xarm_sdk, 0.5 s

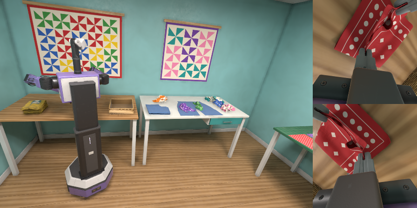R 502 -63 63, -29 -5 -96, 84 47 -28, 3. L 390 -7 63, 19 -37 -91, 5 -92 39, 3. Base. Camera -1484 265 881, 72 -57 -39, -59 -80 9
right.set_servo_cartesian([502.2, -62.9, 63.1, -163.8, -5.7, 117.6])
right.set_gripper_position(29)
left.set_servo_cartesian([389.8, -6.8, 62.9, 157.0, -8.8, 7.1])
left.set_gripper_position(26)
base.move(0.0, 0.0, 0.0)

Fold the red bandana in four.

right.set_servo_cartesian([510.0, -44.2, 38.1, -162.2, -4.1, 112.9])
right.set_gripper_position(50)
left.set_servo_cartesian([398.6, 12.9, 37.5, 154.1, -6.2, 12.8])
left.set_gripper_position(0)
